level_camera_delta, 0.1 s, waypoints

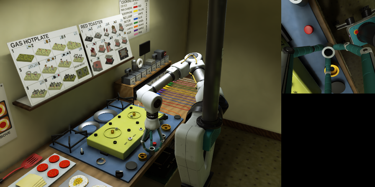R 51 874 1104, 0 100 0, 5 0 -100, 27, tips 0 -19 199, 18 10 199, -18 10 199. Base. Camera 914, 0 44 90, 100 1 0

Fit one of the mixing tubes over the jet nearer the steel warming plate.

R500487500500501500485t500505499i494496498m507496498 B500500500
